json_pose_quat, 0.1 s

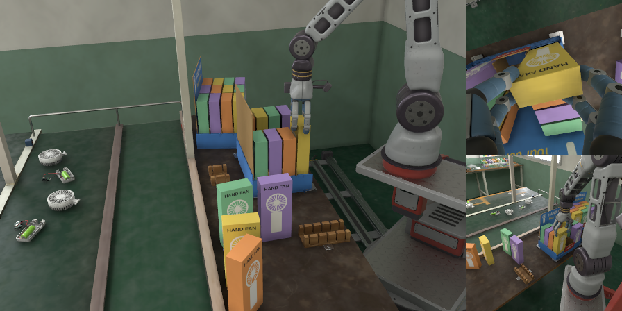R 454 -305 224, 2 -1 -100, 77 64 0, 72, tips 19 -40 147, 18 48 147, -18 30 146, -18 -43 147. Base. Camera 1546 492 834, -62 -63 -47, -70 72 -4
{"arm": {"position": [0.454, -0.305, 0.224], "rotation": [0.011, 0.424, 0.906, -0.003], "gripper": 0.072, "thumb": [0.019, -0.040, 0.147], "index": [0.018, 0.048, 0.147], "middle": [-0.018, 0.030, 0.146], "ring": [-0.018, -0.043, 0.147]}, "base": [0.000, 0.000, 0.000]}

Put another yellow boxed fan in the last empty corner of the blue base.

{"arm": {"position": [0.454, -0.304, 0.210], "rotation": [0.011, 0.424, 0.906, -0.004], "gripper": 0.058, "thumb": [0.018, -0.037, 0.147], "index": [0.018, 0.027, 0.146], "middle": [-0.018, 0.029, 0.145], "ring": [-0.018, -0.026, 0.145]}}
